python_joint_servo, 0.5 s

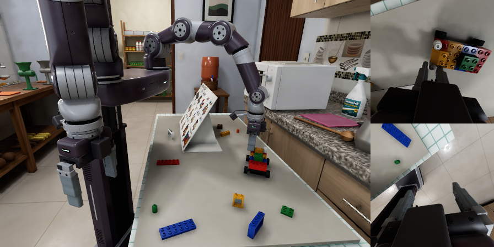R joints 57 33 22 126 -14 -1 -43, 207 -414 985, 0 0 -100, 0 -100 0, 94. L joints -8 68 15 69 -1 28 8, 526 125 881, 0 1 -100, -1 -100 -1, 22. Torso joints 861. Base. Camera 514 -688 1262, -32 88 -34, 94 34 1
right.servo_j([1.000, 0.570, 0.386, 2.201, -0.252, -0.019, -0.749])
right.gripper.move(0.094)
left.servo_j([-0.138, 1.194, 0.255, 1.198, -0.012, 0.494, 0.143])
left.gripper.move(0.022)
torso.move(0.861)
base.move(0.000, 0.000, 0.000)

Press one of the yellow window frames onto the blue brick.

right.servo_j([0.998, 0.570, 0.387, 2.200, -0.250, -0.019, -0.749])
left.servo_j([0.008, 1.014, 0.286, 1.341, 0.007, 0.493, 0.039])
left.gripper.move(0.046)
